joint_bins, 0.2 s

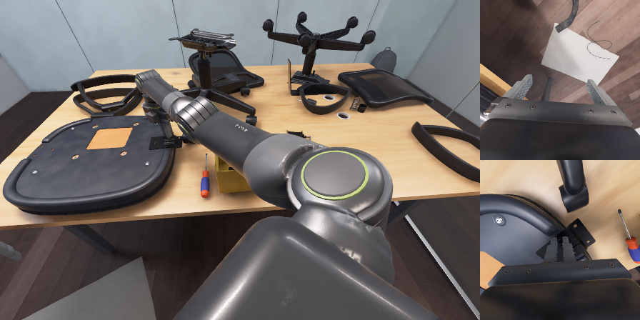R joints 71 22 20 17 -93 -110, 724 -342 94, 0 0 -100, -97 -23 0, 10. L joints 49 11 69 14 -116 8, 640 235 67, 0 0 -100, 0 100 0, 110. Torso joints 625. Camera 109 -61 587, 44 -53 -72, -76 -65 0

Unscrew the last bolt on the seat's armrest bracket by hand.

124 128 138 128 124 38 47 128 128 128 128 128 128 255 128
